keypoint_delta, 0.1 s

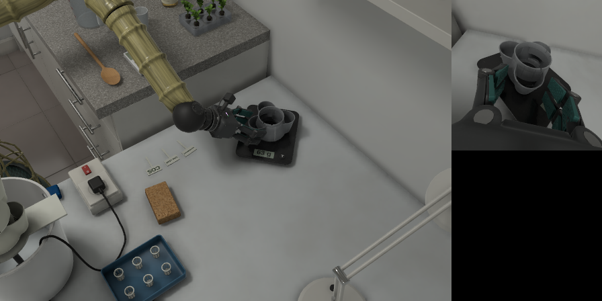R 74 956 858, 75 57 34, 41 0 -91, 77. Camera 1023, 0 78 63, 100 0 0

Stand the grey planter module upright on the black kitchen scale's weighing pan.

R484484493492499520509500482
